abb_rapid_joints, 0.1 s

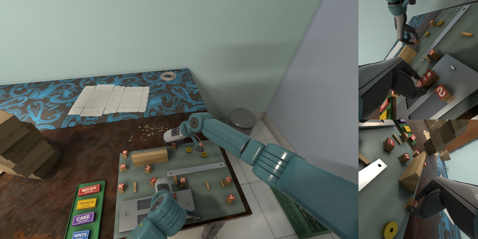R joints 50 11 -53 50 67 -45 -66, 578 -69 793, 26 -6 -96, 21 98 0, 10, tips 15 28 125, 16 63 126, 6 43 74. L joints 7 0 -54 100 -32 -84 49, 350 5 796, 0 14 -99, -100 0 0, 10, tips 14 -29 124, 15 -64 126, 7 -45 63. Torso joints 362. Base. Camera 129 -14 1420, 69 -12 -72, -18 -98 0
T_ROB_R: MoveAbsJ [50.1,11.4,-53.5,50.3,67.1,-45.3,-66.2], vmax, fine, tool0;
T_ROB_R: g_MoveTo 10.5;
T_ROB_R: Set_thumb [15.3,27.8,124.7];
T_ROB_R: Set_index [15.5,63.5,125.7];
T_ROB_R: Set_middle [6.2,43.2,74.0];
T_ROB_L: MoveAbsJ [7.4,-0.2,-53.5,100.3,-31.7,-84.5,49.1], vmax, fine, tool0;
T_ROB_L: g_MoveTo 10.1;
T_ROB_L: Set_thumb [14.4,-29.2,124.3];
T_ROB_L: Set_index [15.1,-63.9,126.3];
T_ROB_L: Set_middle [6.7,-44.8,63.2];
Set_torso [362.3];
Set_base [0.0,0.0,0.0];

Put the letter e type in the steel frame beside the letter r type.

T_ROB_R: MoveAbsJ [50.1,10.9,-53.4,49.3,67.3,-44.8,-67.0], vmax, fine, tool0;
T_ROB_R: g_MoveTo 8.2;
T_ROB_R: Set_thumb [15.3,27.9,123.6];
T_ROB_R: Set_index [15.5,62.5,125.7];
T_ROB_R: Set_middle [6.1,43.0,73.4];
T_ROB_L: MoveAbsJ [7.4,-0.1,-53.5,100.3,-31.7,-84.4,49.2], vmax, fine, tool0;
T_ROB_L: g_MoveTo 12.4;
T_ROB_L: Set_thumb [15.4,-27.2,124.3];
T_ROB_L: Set_index [15.2,-65.2,125.9];
T_ROB_L: Set_middle [6.7,-44.9,63.2];
Set_base [-0.2,0.0,0.0];
